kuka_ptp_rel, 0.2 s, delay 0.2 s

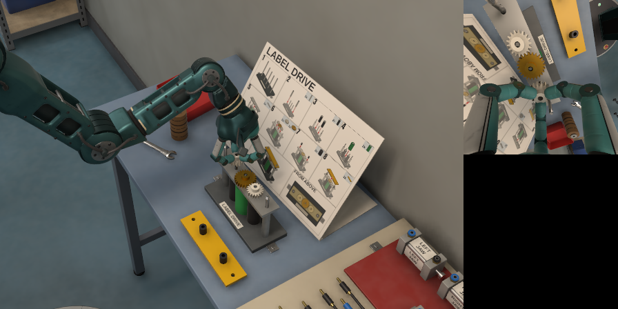R joints 6 25 87 -30 -85 -133, 544 -105 160, 0 1 -100, -54 84 1, 15, tips 0 -16 135, 13 8 135, -13 8 135. Torso joints 839. Base. Camera -37 -922 1263, 39 56 -74, 82 -57 1

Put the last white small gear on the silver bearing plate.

PTP_REL {A1 -0.08, A2 -0.03, A3 0.07, A4 -0.06, A5 -0.06, A6 0.04}
GRIP(0.5)
